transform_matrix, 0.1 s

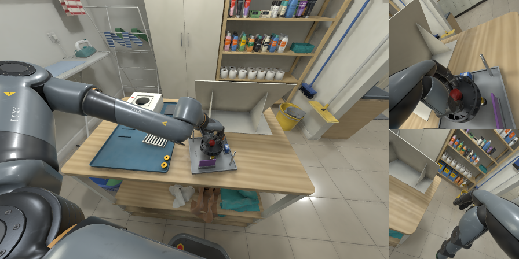R 380 -417 372, 1 0 -100, 100 1 1, 96, tips 17 -13 122, 29 106 123, 6 107 125, -18 107 121. L 484 36 87, -1 0 -100, -76 65 1, 31, tips 17 -23 124, 26 -70 125, 6 -71 125, -13 -40 66. Base. Head 15 45. Camera 129 22 512, 68 18 -71, 25 -97 0
right matrix: -0.005 1.000 0.009 0.380 1.000 0.005 -0.001 -0.417 -0.001 0.009 -1.000 0.372; gripper: 0.096; thumb: 0.017 -0.013 0.122; index: 0.029 0.106 0.123; middle: 0.006 0.107 0.125; ring: -0.018 0.107 0.121
left matrix: -0.651 -0.759 -0.008 0.484 -0.759 0.651 -0.001 0.036 0.006 0.005 -1.000 0.087; gripper: 0.031; thumb: 0.017 -0.023 0.124; index: 0.026 -0.070 0.125; middle: 0.006 -0.071 0.125; ring: -0.013 -0.040 0.066
base: 0.000 0.000 0.000
head: 0.254 0.790

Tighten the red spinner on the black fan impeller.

right matrix: -0.005 1.000 0.009 0.380 1.000 0.005 0.000 -0.419 0.000 0.009 -1.000 0.372; index: 0.029 0.106 0.124
left matrix: -0.269 -0.963 -0.007 0.485 -0.963 0.269 -0.004 0.034 0.006 0.005 -1.000 0.086; index: 0.025 -0.070 0.125; ring: -0.013 -0.040 0.067
